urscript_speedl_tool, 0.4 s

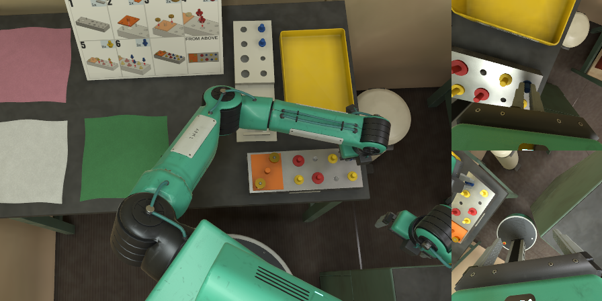R 413 1127 91, 0 100 0, 82 0 -57, 110. L 356 1304 332, 0 100 0, 99 0 15, 12. Base. Camera 2221, 0 97 26, 100 0 0

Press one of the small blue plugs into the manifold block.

speedl(in_tool([0.000, 0.000, 0.000, 0.00, 0.00, 0.00]), a=5) # right
rq_move(0) # right
speedl(in_tool([0.002, -0.002, 0.011, 0.00, 0.00, 0.00]), a=5) # left
rq_move(255) # left
set_base([0.000, 0.000, 0.000])
